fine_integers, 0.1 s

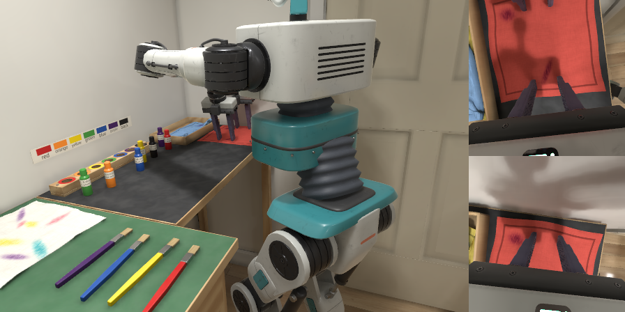R 593 -214 18, 13 -23 -96, -87 -50 0, 48. L 505 -56 18, 14 -24 -96, -86 -50 0, 48. Base. Camera -541 647 397, 77 -54 -34, -59 -80 -5
59325,-21368,1846,25886,-14913,3452,4800,50485,-5638,1838,25818,-14862,3606,4819,0,0,0

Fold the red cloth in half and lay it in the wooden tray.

59325,-21369,1646,25887,-14916,3450,4800,50491,-5738,1638,25817,-14865,3609,4819,-2,3,1
